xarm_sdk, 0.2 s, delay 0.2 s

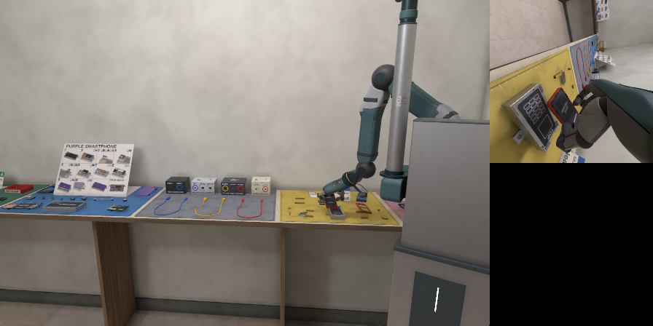R 137 466 915, 51 31 -80, -51 86 1, 27, tips 16 18 107, 16 76 108, 7 44 63. Base. Camera -1203 -54 1405, 78 58 -22, 60 -80 -1
arm.set_servo_cartesian([137.0, 466.2, 915.4, 179.4, 36.5, -149.8])
arm.set_gripper_position(237)
arm.move_thumb(15.8, 18.4, 107.1)
arm.move_index(16.1, 75.9, 108.0)
arm.move_middle(6.5, 44.5, 63.5)
base.move(0.0, 0.0, 0.0)

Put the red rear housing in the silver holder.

arm.set_servo_cartesian([136.1, 443.7, 902.5, 177.5, 37.3, -151.6])
arm.set_gripper_position(103)
arm.move_thumb(16.1, 27.8, 104.1)
arm.move_index(17.7, 65.3, 104.1)
arm.move_middle(6.5, 44.5, 63.3)
